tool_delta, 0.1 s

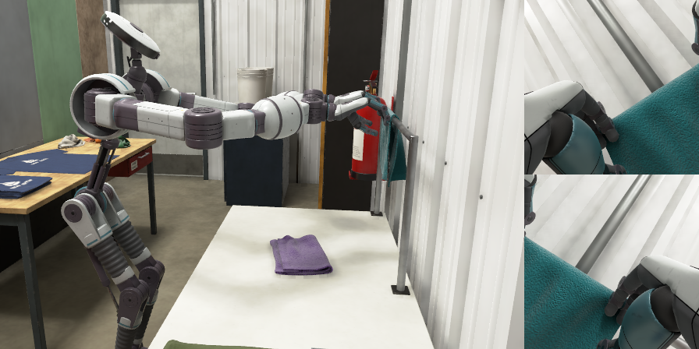R 422 268 1674, 76 64 -10, 63 -77 -8, 33, tips 21 30 153, 30 85 155, 6 82 154. L 447 263 1873, 76 65 -9, -64 76 8, 34, tips 21 -31 153, 30 -85 155, 6 -85 155. Base. Camera 1502, 0 26 97, 100 0 0

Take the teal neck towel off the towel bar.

R500504497500500500502t500500500i500500500m500504501 L500496498500500500501t500499500i500500500m500500500 B500500500
